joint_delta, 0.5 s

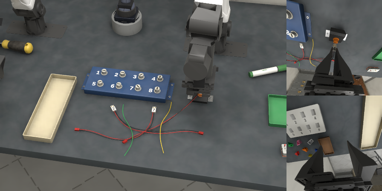R joints 1 25 75 80 90 2, 396 -295 116, -1 0 -100, 1 100 0, 75. L joints 5 2 116 56 91 5, 310 276 57, 9 0 -100, -1 100 0, 10. Camera 1236 325 1000, -67 -15 -72, -19 98 -3

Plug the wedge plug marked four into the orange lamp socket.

L500507500507504500493
